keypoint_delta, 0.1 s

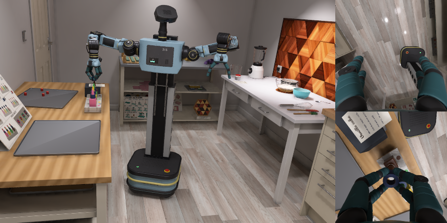R -468 474 1926, 0 100 0, 94 0 -33, 6, tips 19 -11 130, 19 11 130, -19 12 130, -19 -13 130. L 342 359 1754, 0 100 0, -99 0 15, 112, tips 19 66 131, 19 -66 131, -19 -66 131, -19 66 131. Base. Camera 1482, 2 33 94, 100 -7 0

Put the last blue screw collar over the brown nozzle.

R501516504506500498494500502t499505498i500492497m500492497r500508497 L500500500500500500500500500 B500500500
